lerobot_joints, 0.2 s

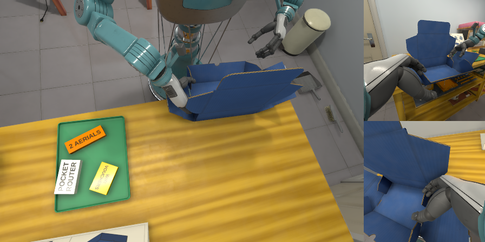R joints 27 34 -23 107 62 -72 55, 468 -131 909, -27 73 -63, 92 0 -39, 62, tips 15 8 124, 21 85 125, 3 84 125. L joints -28 58 -10 140 26 -17 59, 319 154 918, 13 -72 -68, -96 7 -26, 62, tips 15 -9 125, 21 -85 125, 4 -86 125. Torso joints 318. Base. Camera 719 -303 1449, -28 19 -94, 23 97 12
{"right_j1.pos": 27.5, "right_j2.pos": 34.5, "right_j3.pos": -23.0, "right_j4.pos": 106.7, "right_j5.pos": 62.4, "right_j6.pos": -72.0, "right_j7.pos": 54.9, "right_grip.pos": 65, "right_thumb_x.pos": 15.2, "right_thumb_y.pos": 7.7, "right_thumb_z.pos": 124.5, "right_index_x.pos": 21.1, "right_index_y.pos": 85.1, "right_index_z.pos": 124.9, "right_middle_x.pos": 3.3, "right_middle_y.pos": 84.4, "right_middle_z.pos": 125.0, "left_j1.pos": -28.1, "left_j2.pos": 58.1, "left_j3.pos": -9.9, "left_j4.pos": 139.6, "left_j5.pos": 26.1, "left_j6.pos": -16.5, "left_j7.pos": 58.9, "left_grip.pos": 64, "left_thumb_x.pos": 15.0, "left_thumb_y.pos": -8.6, "left_thumb_z.pos": 124.7, "left_index_x.pos": 21.3, "left_index_y.pos": -85.2, "left_index_z.pos": 125.1, "left_middle_x.pos": 4.5, "left_middle_y.pos": -85.6, "left_middle_z.pos": 125.2, "t1.pos": 318.4, "forward.pos": 0.0, "left.pos": 0.0, "turn_left.pos": 0.0}

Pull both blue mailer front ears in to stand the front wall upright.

{"right_j1.pos": 27.5, "right_j2.pos": 34.4, "right_j3.pos": -23.3, "right_j4.pos": 106.3, "right_j5.pos": 62.3, "right_j6.pos": -72.6, "right_j7.pos": 55.2, "right_grip.pos": 65, "right_thumb_x.pos": 15.3, "right_thumb_y.pos": 8.5, "right_thumb_z.pos": 124.2, "right_index_x.pos": 17.8, "right_index_y.pos": 83.6, "right_index_z.pos": 124.6, "right_middle_x.pos": 4.4, "right_middle_y.pos": 86.6, "right_middle_z.pos": 126.0, "left_j1.pos": -27.9, "left_j2.pos": 57.9, "left_j3.pos": -10.1, "left_j4.pos": 139.5, "left_j5.pos": 26.2, "left_j6.pos": -16.7, "left_j7.pos": 58.9, "left_grip.pos": 65, "left_thumb_x.pos": 15.2, "left_thumb_y.pos": -8.5, "left_thumb_z.pos": 124.6, "left_index_x.pos": 20.8, "left_index_y.pos": -85.0, "left_index_z.pos": 125.3, "left_middle_x.pos": 4.5, "left_middle_y.pos": -85.6, "left_middle_z.pos": 125.2, "t1.pos": 318.2, "forward.pos": 0.0, "left.pos": 0.0, "turn_left.pos": 0.0}
